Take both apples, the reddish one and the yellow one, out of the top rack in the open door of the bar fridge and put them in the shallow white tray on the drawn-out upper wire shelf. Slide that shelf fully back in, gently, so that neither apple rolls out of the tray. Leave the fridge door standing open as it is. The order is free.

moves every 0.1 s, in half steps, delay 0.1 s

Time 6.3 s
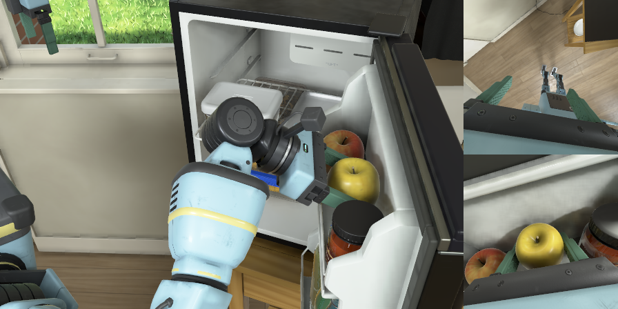C539 R540628377586550492490500400074e471639319 L384628505500600501565501424110e316610508

R491478501
hold
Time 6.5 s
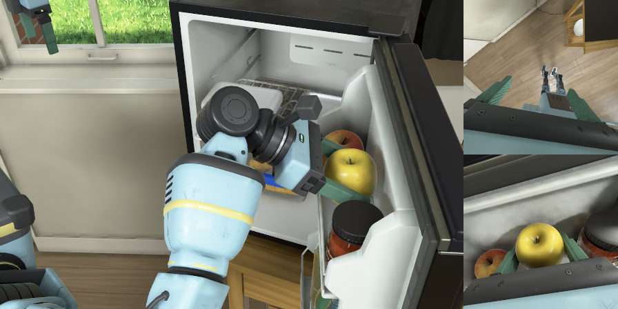C539 R539625377586550492490500400074e471638319 L384628505500600501565501424110e316610508

hold
hold
R488498514500496500500e497490503
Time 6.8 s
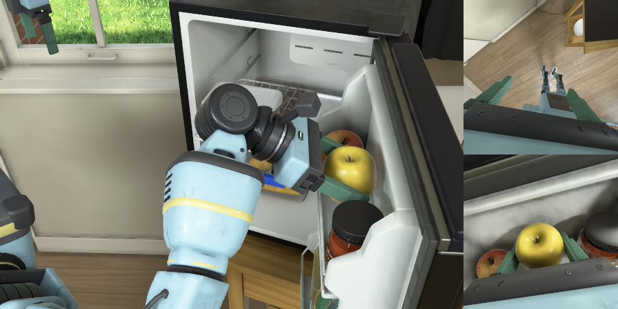C539 R539625377586550492490500400074e471638319 L384628505500600501565501424110e316610508

R475496533500490500500e494484504
R462496554498486499500e501488513
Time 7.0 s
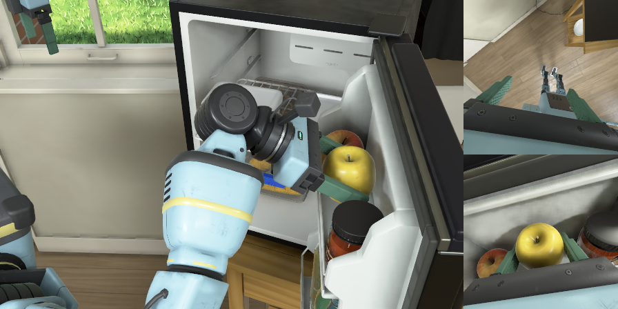C539 R538625379586550493492500400074e470636320 L384628505500600501565501424110e316610509

R457498567500482500500e502484520
R454502578500480500500
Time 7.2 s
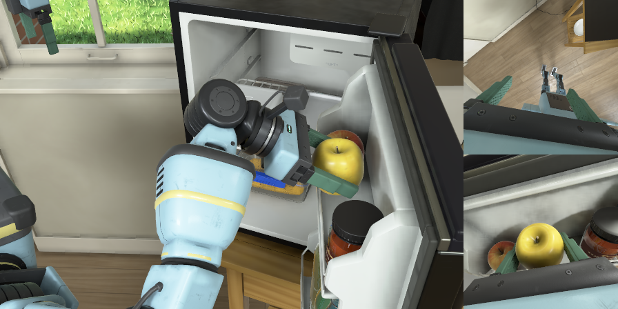C539 R533625385587550498498500400074e470635322 L384628505500600501565501424110e316610509

R455504581501480498500
R455512587501478498500
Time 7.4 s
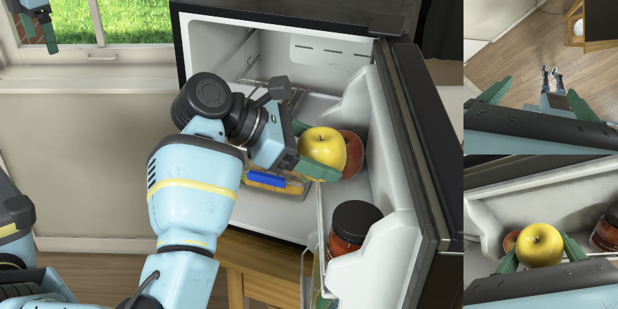C539 R528625394587549505506500400074e471633325 L384628505500600501565501424110e316610509

R460520590500478500500
R465524594500478500500e506486533
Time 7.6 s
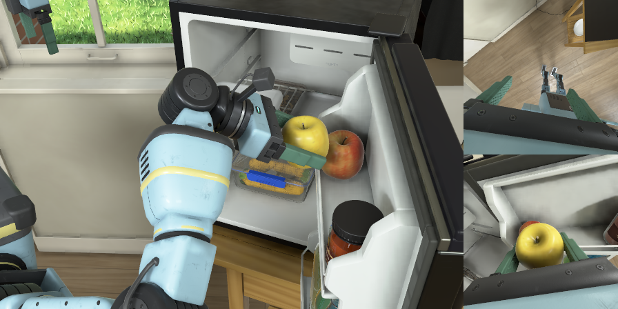C539 R524627403586549512514500401074e472632328 L384628505500600501565501424110e316610509

R472530599501476498500
R482532601501474498500
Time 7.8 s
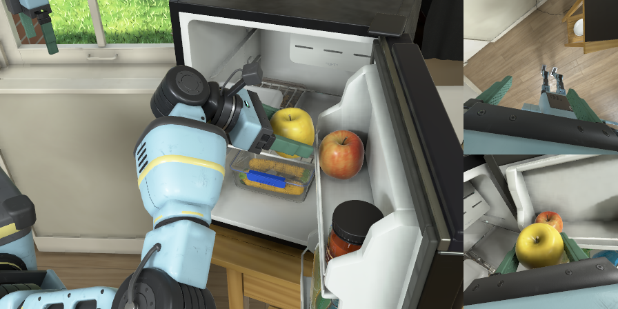C539 R520629414585549519522500403074e473631333 L384627505500600501565501424110e316610508

R493536599500474500500
R509534593500474500500
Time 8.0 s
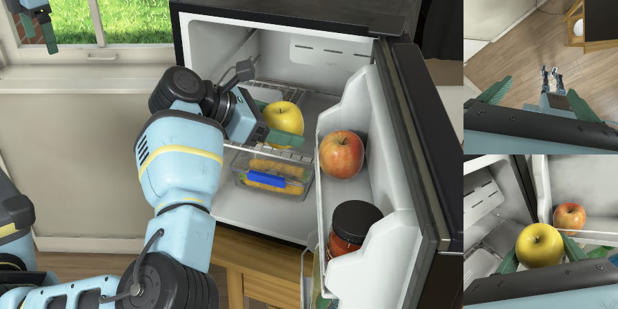C539 R518633425583548528532500405074e474631338 L384628505500600501565501424110e316610509

R524532584501474498500
R540530580503474499500e514514538
